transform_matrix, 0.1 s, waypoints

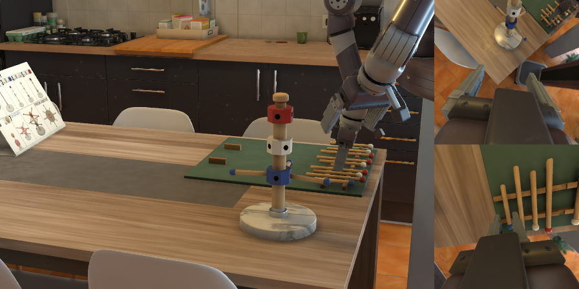R 214 -326 822, 17 -12 -98, -56 -83 0, 26. L 454 180 1099, 5 -62 -79, -100 -8 0, 94. Base. Camera 1072 1366 1445, -26 -92 -29, -96 27 -1
right matrix: 0.809 -0.562 0.171 0.214 -0.550 -0.827 -0.115 -0.326 0.206 -0.001 -0.979 0.822; gripper: 0.026
left matrix: 0.063 -0.997 0.052 0.454 -0.783 -0.082 -0.616 0.180 0.618 -0.002 -0.786 1.099; gripper: 0.094
base: 0.000 0.000 0.000

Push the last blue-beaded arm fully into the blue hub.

right matrix: 0.810 -0.561 0.172 0.218 -0.549 -0.828 -0.116 -0.329 0.207 -0.001 -0.978 0.800
left matrix: 0.063 -0.997 0.053 0.453 -0.783 -0.082 -0.616 0.179 0.619 -0.002 -0.786 1.099
